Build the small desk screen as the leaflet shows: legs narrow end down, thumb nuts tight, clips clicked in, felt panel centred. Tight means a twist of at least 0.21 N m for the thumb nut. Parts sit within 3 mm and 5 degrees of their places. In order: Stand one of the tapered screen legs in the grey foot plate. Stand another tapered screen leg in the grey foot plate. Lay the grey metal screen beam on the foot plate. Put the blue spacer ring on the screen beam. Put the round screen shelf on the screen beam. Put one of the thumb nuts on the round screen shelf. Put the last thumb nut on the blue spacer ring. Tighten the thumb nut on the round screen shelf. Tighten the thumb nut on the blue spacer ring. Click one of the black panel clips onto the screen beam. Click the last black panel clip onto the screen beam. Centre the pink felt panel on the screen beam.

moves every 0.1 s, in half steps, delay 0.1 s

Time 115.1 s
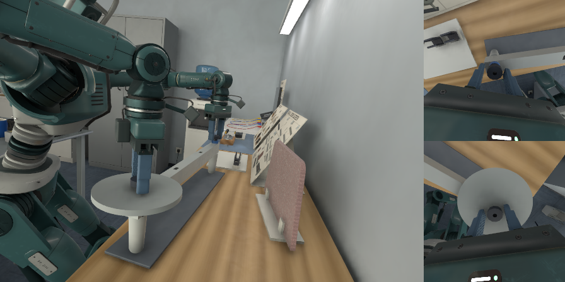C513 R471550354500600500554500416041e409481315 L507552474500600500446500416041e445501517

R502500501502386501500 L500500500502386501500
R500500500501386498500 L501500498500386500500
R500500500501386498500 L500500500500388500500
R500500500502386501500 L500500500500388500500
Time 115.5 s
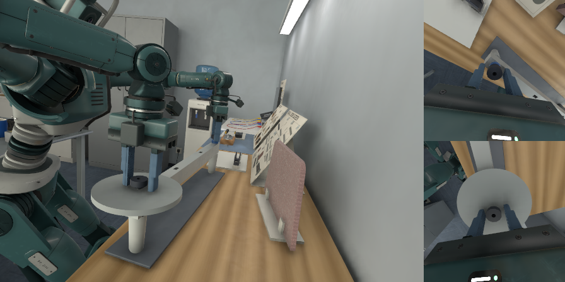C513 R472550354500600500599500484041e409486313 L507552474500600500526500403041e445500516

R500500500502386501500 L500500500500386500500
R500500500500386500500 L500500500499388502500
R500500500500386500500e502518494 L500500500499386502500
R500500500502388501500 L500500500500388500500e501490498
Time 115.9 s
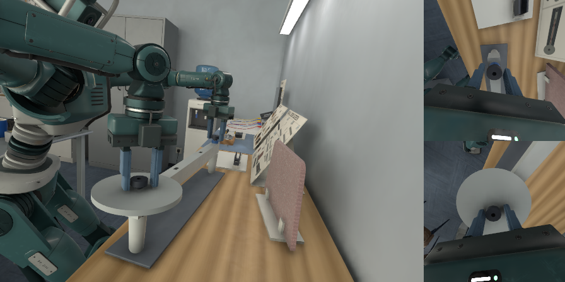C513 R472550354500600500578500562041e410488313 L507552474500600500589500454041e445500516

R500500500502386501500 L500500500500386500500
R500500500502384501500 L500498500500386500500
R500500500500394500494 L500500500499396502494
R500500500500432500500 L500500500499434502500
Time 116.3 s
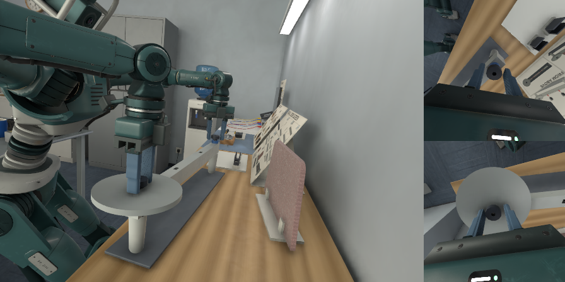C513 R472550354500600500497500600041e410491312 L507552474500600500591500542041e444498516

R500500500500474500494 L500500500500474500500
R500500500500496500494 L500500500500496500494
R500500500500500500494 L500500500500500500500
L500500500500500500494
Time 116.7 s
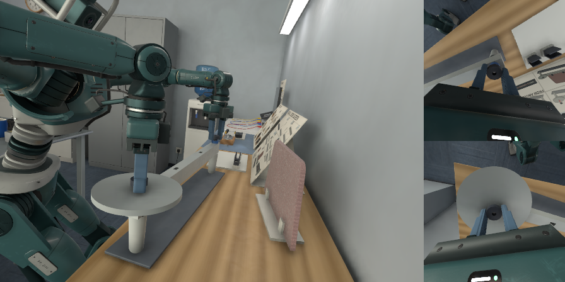C513 R472550354500600500477500597031e410492312 L507552473500600500580500560031e444498516

hold
R499500502500500500494
R499500502500508500500 L500500500500508500500
R499500502500546500500 L500500500500546500500
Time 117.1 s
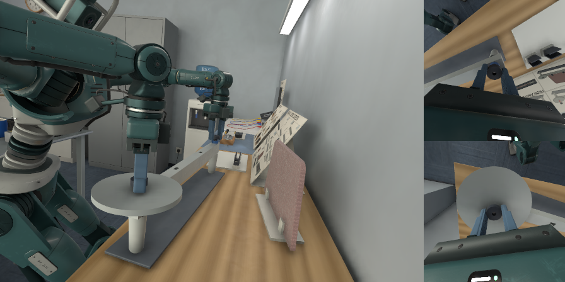C513 R472550354500600500477500597031e410492312 L507552473500600500580500559030e444498516

R499500502500588500500e499496502 L500500500500588500500
R499500502500610500500 L500500500500608500500
R499500502498616499500 L500500500500612500500
R499500504498616499500 L500500500501614498500
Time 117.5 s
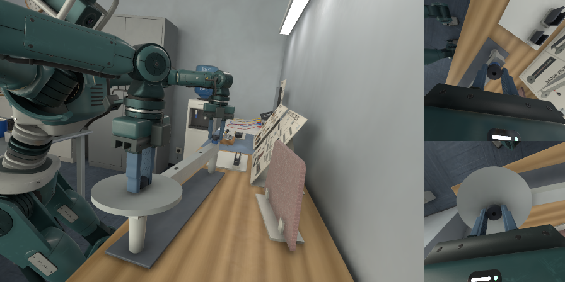C513 R472550353500600500538500592031e410491312 L507552473500600500600500501030e444498516

R500500504498614499500e503490503 L500500500499612497500
R500500504499616502500 L500500500498614499500
R500500506500616500500 L502500501498612499500
R500500506500616500500 L502500501498614499500
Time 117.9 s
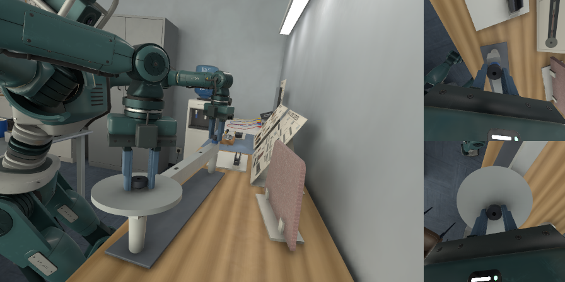C513 R471550353500600500594500534031e409488313 L507552473499600500569501427030e445499516

R502500507500614500500e503490503 L500500500499612497500
R502500505500614500500 L500500500498612499500
R502500505500616500500 L500500500498614499500
R504500506500616500500 L502500501498614499500
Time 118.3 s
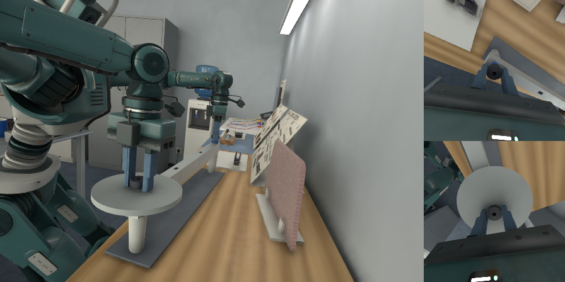C513 R471550353500600500589500454031e409485314 L507552473500600501494501400030e445500516

R505500504498616499500 L502500501498614499500
R505500504498616499500 L500500500498614499500
R505500504498616499500e502486505 L500500500498612499500
R505502504498616499500 L500500500500614500500
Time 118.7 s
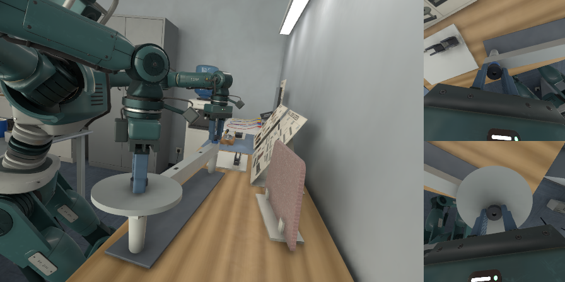C513 R471550354499600500515500401031e409480316 L507552473500600500416500445030e445501516

R506502502498616499500 L500500500500614500500
R506502502498616499500 L500500500500614500500
R504502501498616499500 L500500500500614500500
R504502501498616499500 L500500500500614500500
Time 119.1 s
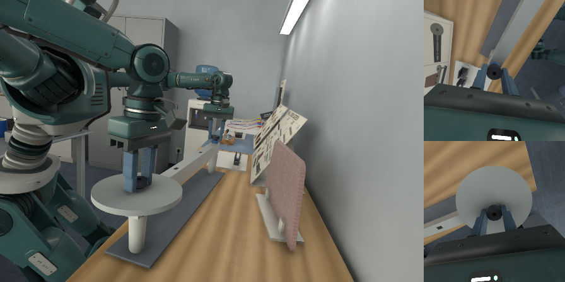C513 R471551354499600501437500422030e409475318 L507552473500600500403500524030e445502516

R504502501496616499500 L500500500500612500500
R504502500496616500500e507472515 L499500502498612499500
R503500499497616501500 L499500502498614499500
R503500499497616501500 L499500502500614500500
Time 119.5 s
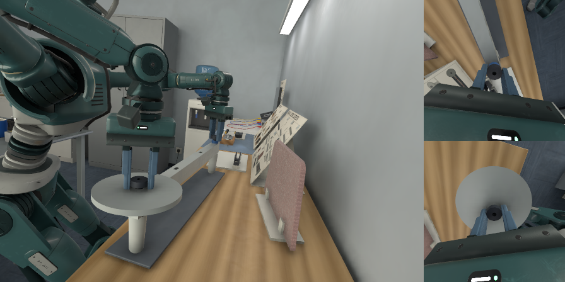C513 R471551354500600500401500483030e409470320 L507552473500600500443500582030e445502516

R503500499497616501500 L499500502500614500500
R501500498497614501500 L499500502500612500500
R500500500497608501500e512466526 L499500502498604499500
R500500500499570502500 L499500502498568499500
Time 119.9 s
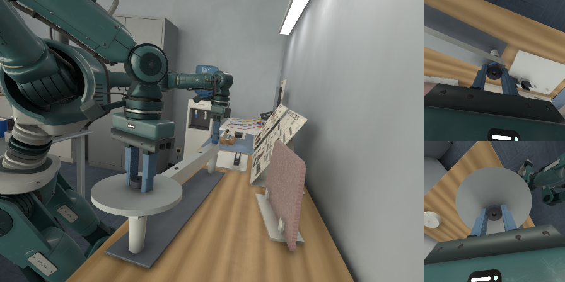C513 R472551354501600500421500561030e410462326 L507552473500600500521500598030e445503516

R500500500499528502500
L499500502500504500500
hold
R500500500500500500511 L499500502500500500511
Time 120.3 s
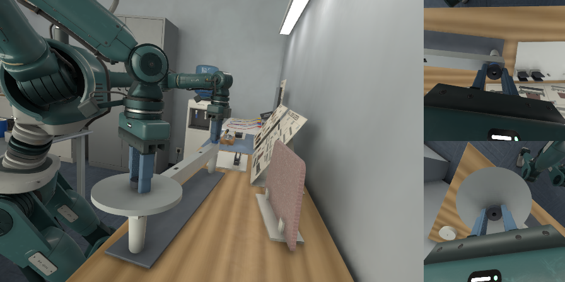C513 R472551354500600500436500577030e411460328 L507552473500600500541500591030e445503516

hold
hold
hold
R500502500499492502500 L502500501500492500500
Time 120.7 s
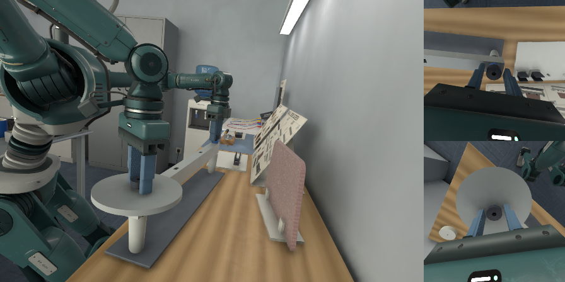C513 R472551354501600500436500577041e411460328 L507552474500600500541500591041e445503517

R500502500502454501500 L502500501500454500500
R500500500502412501500 L501502498500412500500
R500500500503390499500 L501500498500390500500
R502502501501384498500 L500500500500388500500
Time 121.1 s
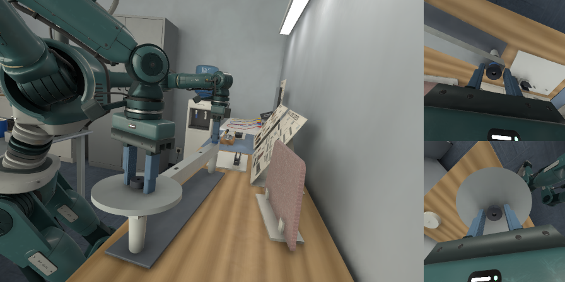C513 R471551354500600500410500543041e411463325 L507552474500600500500500600041e445503516

R502500501501384498500 L500500500500386500500
R499500502500386500500 L500500500500386500500
R500500500502386501500 L500500500499386502500
R500500500502384501500e499536480 L500500500499388502500
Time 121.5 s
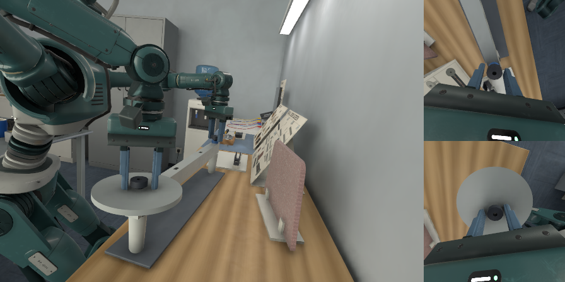C513 R472551354500600500412500453041e410472319 L507552474500600500420500560041e445502516

R500500500500384500500 L500500500500388500500
R500500500501386498500 L500500500500388500500
R500500500503386499500 L499500502500388500500
R500500500502386501500 L500500500500386500500
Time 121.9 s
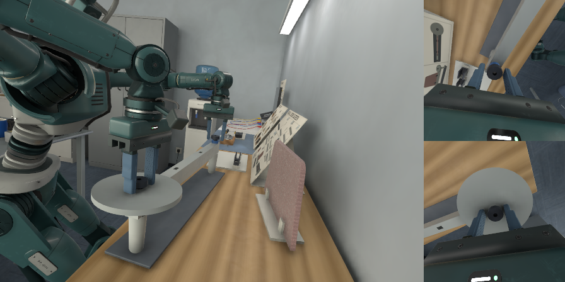C513 R472551354500600500466500406041e409476317 L507552474500600500400500492041e445502516

R500500500500386500500 L500500500500388500500
R500500500500386500500 L500500500499386502500
R500500500503386499500e499526491 L500500500499386502500
R500500500503384499500 L500500500500386500500
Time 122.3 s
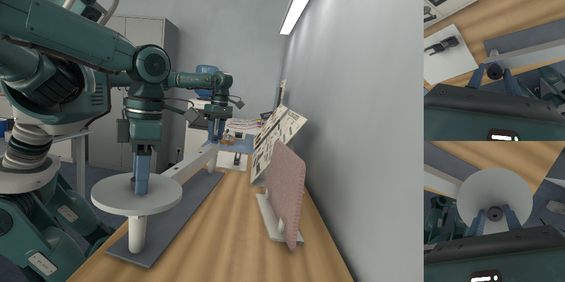C513 R471551354500600500546500411041e410481315 L507552474500600500438500422041e445501517

R500500500502384501500 L500500500502388501500
R500500500500384500500 L500500500500386500500
R502500501500386500500 L501500498499388502500
R500500500502386501500 L500500500499386502500
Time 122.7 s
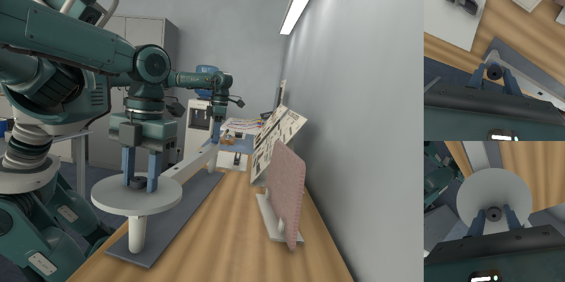C513 R472551354500600500597500476041e410485313 L507552474500600500515500401041e445501516

R500500500502386501500 L500500500500388500500
R500500500503386499500 L500500500502388501500
R500500500501386498500e500518496 L500500500500386500500
R500500500500388500500 L500500500500388500500e497488501
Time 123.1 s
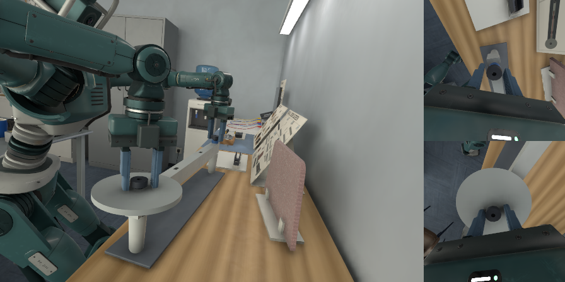C513 R472551354500600500583500555041e410488313 L507552474500600500583500444041e445500516

R500500500502386501500 L500500500499388502500
R500500500502384501500 L500500500499388502500
R500500500502386501500 L500500500500388500500
R500500500500394500494 L500500500500396500494
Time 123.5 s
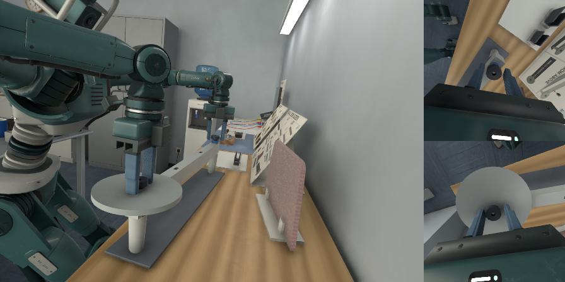C513 R472551354500600500515500599041e410491312 L507552474500600500597500523041e444498516

R500500500500432500500 L500500500499434502500
R500500500500474500494 L500500500499474502500
L500500500500496500494
R499500502500500500494
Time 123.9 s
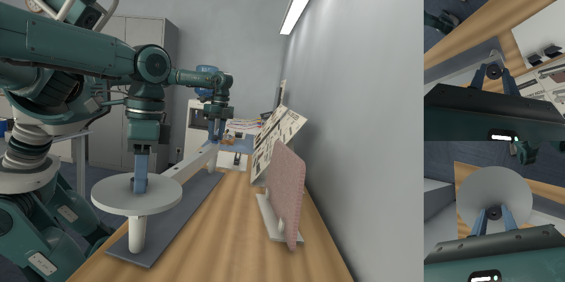C513 R472551354500600500474500597031e410492312 L507552473500600500581501559032e444498516

L499500502500500500494
R499500502500502500494
hold
R499500502500508500500 L499500502500508500500
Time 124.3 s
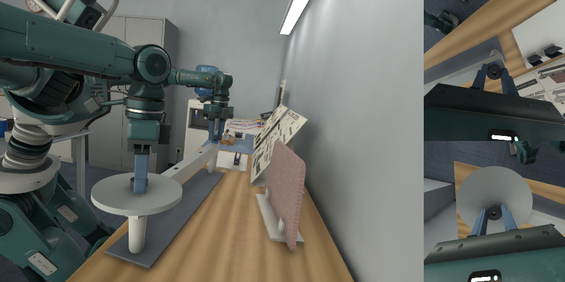C513 R472551354500600500475500597031e410492312 L507552473500600500581500559030e444498516

R499500502500546500500 L499500502500546500500
R499500502500588500500e499496502 L499500502500588500500
R499500502498610499500 L499500502500610500500
R499500504498616499500 L501500503501612498500
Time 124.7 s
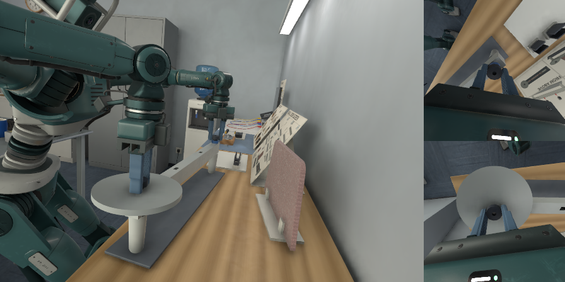C513 R472551354500600500516500599031e410491312 L507552473500600500598500521030e444498516

R499500504498616499500 L501500503501612498500
R500500504499614502500 L501500503501612498500
R500502506499616502500e504492501 L501500503499614497500
R500502506500616500500 L502500501499614497500
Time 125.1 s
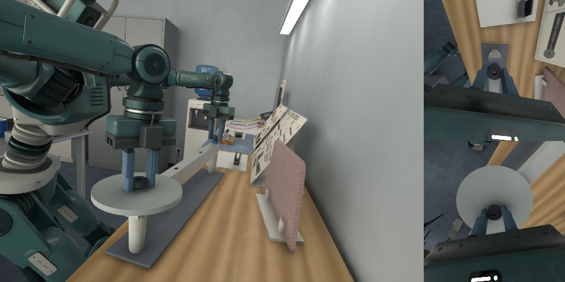C513 R471551353500600500584500555031e409488313 L507552473499600500582501442030e445499516

R502502507500616500500 L502500501499614497500
R502502507500616500500 L502500501499614497500
R502502507500616500500e503490503 L502500501498614499500
R504502506500616500500 L502500501498612499500
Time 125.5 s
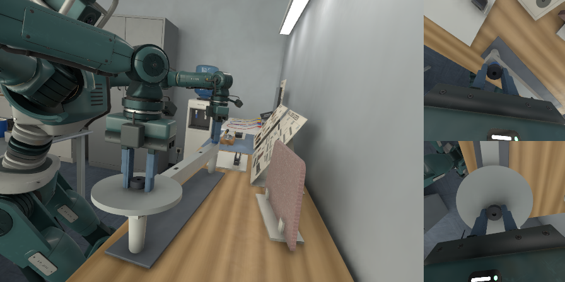C513 R471551353500600500597500475031e409485313 L506552473500600501513501401030e445500516

R504502506500616500500 L502500501498612499500
R504502506498616499500 L502500501498612499500
R504502506498616499500 L502500501498614499500
R505502504500616500500 L502500501498614499500
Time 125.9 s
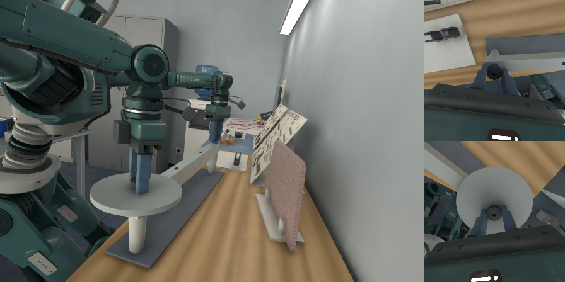C513 R471551354500600499547500412031e409482315 L507552474500600501436501423030e445501516

R505502504500616500500e500486504 L502500501498612499500
R505502504498616499500 L502500501498612499500
R505502504498616499500 L502500501498614499500
R504502501498616499500 L500500500498614499500
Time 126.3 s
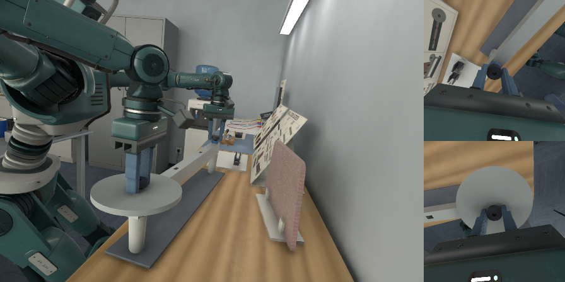C513 R471551354500600500467500406031e409478316 L507553474500600500400500494030e445502516

R504502501498616499500 L500500500500614500500
R504502501497618501500 L500500500500614500500
R504502501497616501500 L500500500500612500500
R504502501497616501500 L500500500500614500500
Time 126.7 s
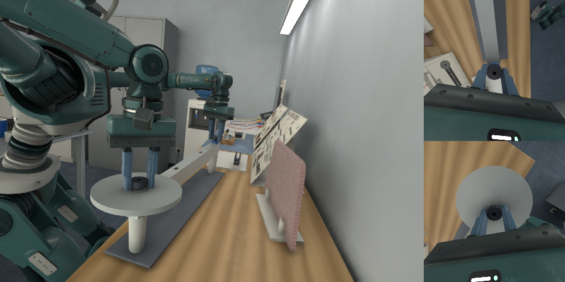C513 R471551354500600501404500471031e409471320 L507553474500600500436500576030e445502516

R502502501497616501500e508472518 L500500500500614500500
R502502501497618501500 L500500500500614500500
R502502501499616502500 L499500502500612500500
R500502500499608502500 L499500502498606499500
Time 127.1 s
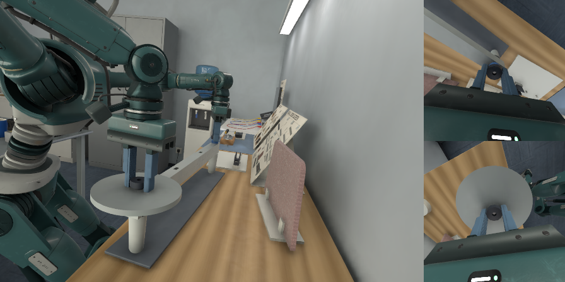C513 R471551354501600500409501542030e410466323 L507553473500600500503500600030e445503516

R500502500499568502500 L499500502498566499500
L499500502500526500500
L499500502500504500500
hold
